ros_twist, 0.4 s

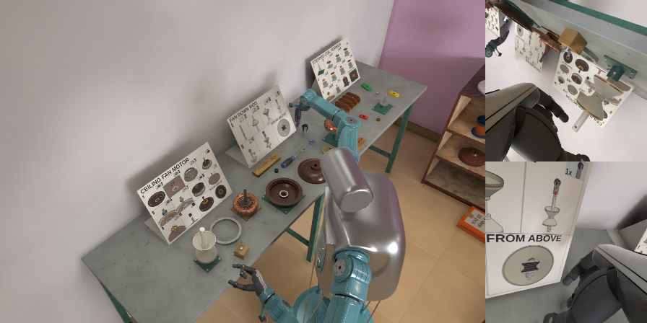R 260 -803 134, 10 22 -97, 13 -97 -20, 31, tips 15 15 124, 15 78 126, 6 44 75. L 470 179 156, 98 -8 19, 6 99 10, 36, tips 15 -11 124, 15 -82 125, 6 -44 74. Base. Camera 292 901 1488, 12 -70 -70, -99 -13 -4

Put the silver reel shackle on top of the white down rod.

right_twist: {linear: {x: -0.139, y: -0.103, z: -0.065}, angular: {x: -0.33, y: -0.49, z: 0.03}}
right_gripper: {position: 0.031}
right_thumb: {thumb_x: 0.000, thumb_y: 0.000, thumb_z: 0.000}
right_index: {index_x: 0.000, index_y: 0.000, index_z: 0.000}
right_middle: {middle_x: 0.000, middle_y: 0.000, middle_z: 0.000}
left_twist: {linear: {x: -0.011, y: 0.026, z: 0.006}, angular: {x: 0.01, y: -0.04, z: 0.02}}
left_gripper: {position: 0.037}
left_thumb: {thumb_x: 0.000, thumb_y: 0.000, thumb_z: 0.000}
left_index: {index_x: 0.000, index_y: 0.000, index_z: 0.000}
left_middle: {middle_x: 0.000, middle_y: 0.000, middle_z: 0.000}
cmd_vel: {linear: {x: 0.000, y: 0.000}, angular: {z: 0.000}}
